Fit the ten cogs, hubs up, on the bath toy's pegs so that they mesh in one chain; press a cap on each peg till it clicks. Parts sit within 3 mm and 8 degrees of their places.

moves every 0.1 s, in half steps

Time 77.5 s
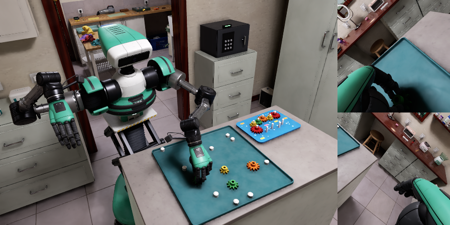C532 R403630430500600500549500413096t515488623i521606624m504606625r487607622l472604602e329631481 L517692427500600500469500595016t515472625i524441626m506442626r490460566l479461559e539654531

L502494501t500492498r500500497l500500497
L502486501t500493498i500502499r500500497
L505468503m499504499r500500497l501500498
L511454508i500503500r500500497l501499498e512476504
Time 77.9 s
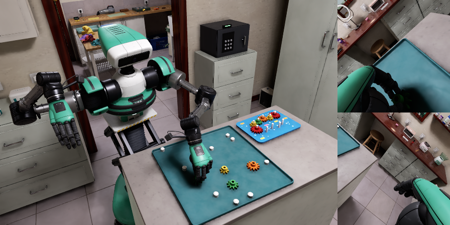C532 R403630430500600500549500413096t515488623i521606624m504606625r487607622l472604602e329631481 L518690428500600500469500595014t516469624i524440625m506442626r490460563l479461557e539653531

L530440524500498500500l500500498
L552438541500496500500i499503499m500505498r500499498l500500498
L576446559502492501500i499503499r500499498l500499498
L594464571502490501500t500493499i499503499r500499498
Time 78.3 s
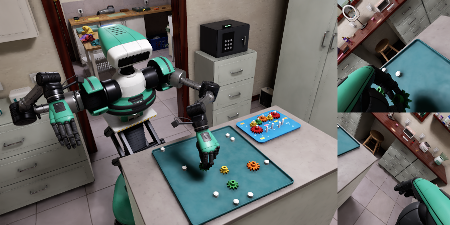C532 R403630430500600500549500413096t515488623i521606624m504606625r487607622l472604602e329631481 L528678435500600500466500594014t516470624i523440625m506442626r490459560l479460554e546649538

L604482578500490500500t500492498i500504499r500499498l500499498e546492584
L604496581500490500500t500491498r500499498e541494590
L604500581502490501500l500499498e533496589
L605500579502490501500t499494498i499502499m500504498r499499499l500500499e526496585
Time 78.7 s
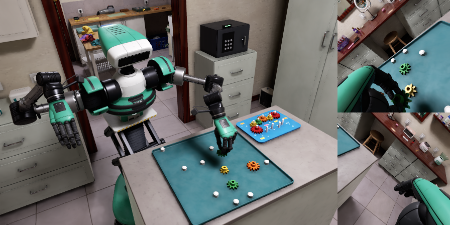C532 R403630430500600500549500413096t515488623i521606624m504606625r487607622l472604602e329631481 L549676452500600500459500591013t516469624i524441625m506442626r490458557l478459552e555648556

L604498578500490500500l500500501e520492583
L605500579501490498500r500500501
L604498581500490500500t500494499r500500501
L604502581502490501500
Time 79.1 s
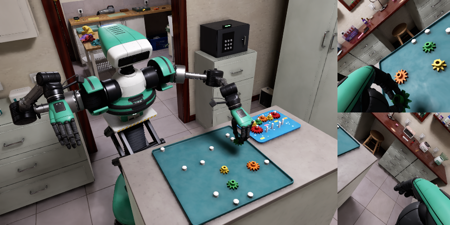C532 R403630430500600500549500413096t515488623i521606624m504606625r487607622l472604602e329631481 L571675468500600499453500588014t515470624i524440625m506442625r490458558l478459553e558646573

L604500578502490501500
L604500578503490500500
L604498578501490498500t500493498
L601500579500490500500t500492498i500503499
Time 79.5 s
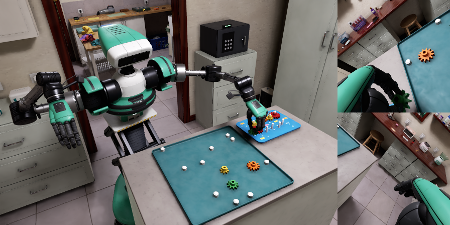C532 R403630430500600500549500413096t515488623i521606624m504606625r487607622l472604602e329631481 L593676485500600500446500584014t515470624i523440625m506442625r490458558l478459553e558644585

L592502570500492500500t500491498m500505498r500499499l501500499
L579506561500492500500r500499498e496486529
L564510548l500500499e497488522
L549512537501494498500e497496515
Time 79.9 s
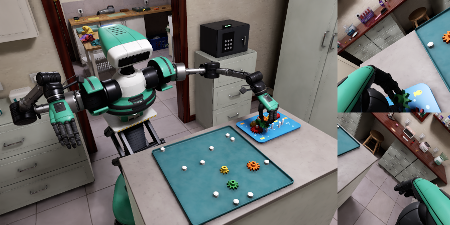C532 R403630430500600500549500413096t515488623i521606624m504606625r487607622l472604602e329631481 L609677497500600500442500582013t515469624i524440625m506442626r490457557l479459552e557642591

L530514524e498502506
L515512513
L507506505
hold
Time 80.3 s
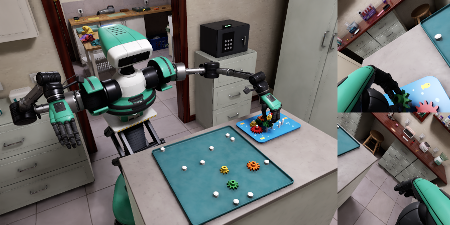C532 R403630430500600500549500413096t515488623i521606624m504606625r487607622l472604602e329631481 L615679502500600501441500580013t515469624i524440625m506442626r490457556l478459551e557642592

hold
hold
hold
L498504499500504500500
L498510499501508498500
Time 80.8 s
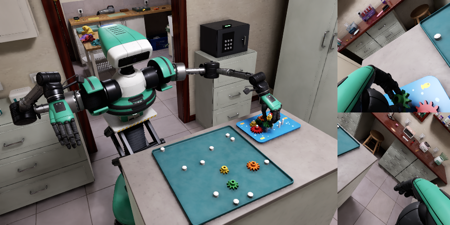C532 R403630430500600500549500413096t515488623i521606624m504606625r487607622l472604602e329631481 L615680501500600501442500582013t515469624i524440625m506442626r490457556l478459551e557642592

L499514502501508498500
L499516502
L500520500
L500520500
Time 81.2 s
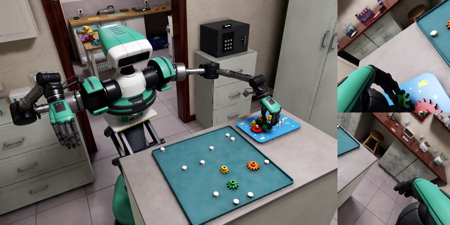C532 R403630430500600500549500413096t515488623i521606624m504606625r487607622l472604602e329631481 L615683501501600501444500583013t515469624i524440625m506442626r490457556l478459551e557643592

L500514500
hold
hold
hold
L500510500
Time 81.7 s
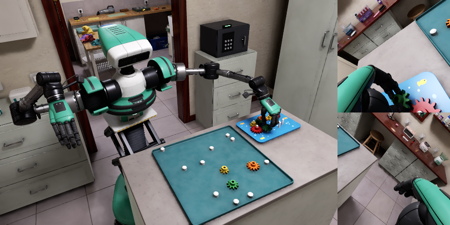C532 R403630430500600500549500413096t515488623i521606624m504606625r487607622l472604602e329631481 L615685501501600501444500583013t515469624i524440625m506442626r490457556l478459551e557644592

L500520500
L500522500
L500518500
L500512500
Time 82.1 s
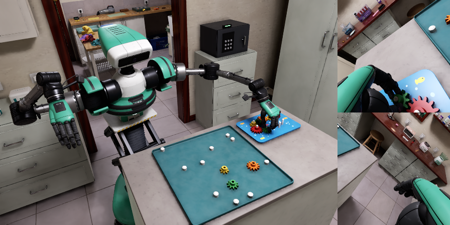C532 R403630430500600500549500413096t515488623i521606624m504606625r487607622l472604602e329631481 L615689501501600501444500583013t515470624i524441625m506442626r490457556l478459551e557645593

L500508500
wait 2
Lt500493498i499502499m500504498
Lt500498500i500501500m500501500
Lt500501500i500499500m500499500
Lt500501500i500499500m500499500
Lt500502500i500498500m500498500
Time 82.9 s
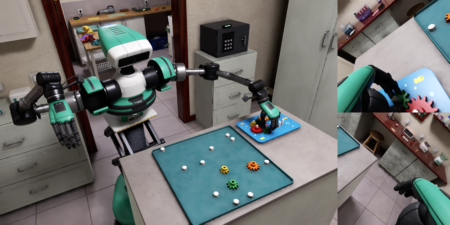C532 R403630430500600500549500413096t515488623i521606624m504606625r487607622l472604602e329631481 L615690501501600501444500583016t515471625i524439625m506441626r490457556l478459551e557645593

Lt500502500i500497500m500497500
Lt500505500i500494500m500493500r500501501l500501501
Lt500508500i500490501m500488500r500502504l501501504
Lt500505500l500501503
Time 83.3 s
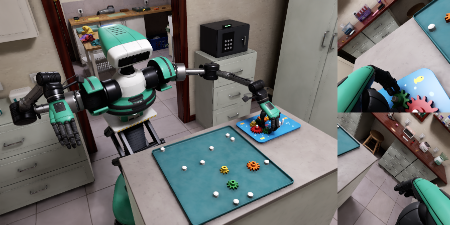C532 R403630430500600500549500413096t515488623i521606624m504606625r487607622l472604602e329631481 L615690501501600501444500583028t515476625i524433625m506433626r490458558l478459553e557645593

Li500495500r500503504l501502503
Lr500501505l501501504
hold
L500498500r500499503l500500503
